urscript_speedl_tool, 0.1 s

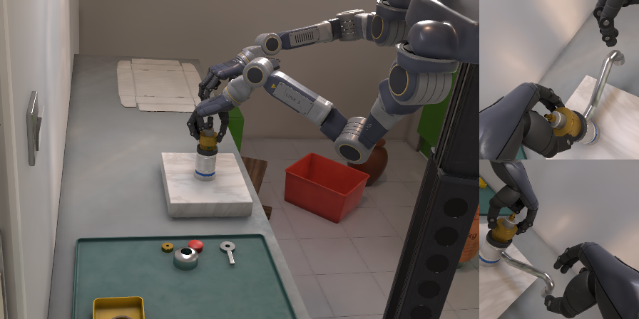R 1 676 1653, -29 94 -18, -80 -34 -49, 46, tips 15 16 124, 24 77 126, 6 78 126, -10 40 67, -22 40 59. L -4 708 1480, 0 100 0, 98 0 -20, 41, tips 16 -19 125, 24 -75 125, 6 -74 125, -10 -41 57, -22 -41 51. Base. Camera 884, 5 46 89, 99 -11 0

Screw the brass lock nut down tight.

speedl(in_tool([0.000, 0.000, 0.000, 0.00, 0.00, 0.00]), a=5) # right
rq_move(133) # right
set_thumb([0.000, 0.000, 0.000]) # right
set_index([0.000, 0.000, 0.000]) # right
set_middle([0.000, 0.000, 0.000]) # right
set_ring([0.000, 0.000, 0.000]) # right
set_little([0.000, 0.000, 0.000]) # right
speedl(in_tool([0.000, 0.000, 0.000, 0.00, -0.01, 1.08]), a=5) # left
rq_move(186) # left
set_thumb([0.000, 0.000, 0.000]) # left
set_index([0.000, 0.000, 0.000]) # left
set_middle([0.000, 0.000, 0.000]) # left
set_ring([0.000, 0.000, 0.000]) # left
set_little([0.000, 0.000, 0.000]) # left
set_base([0.000, 0.000, 0.00])
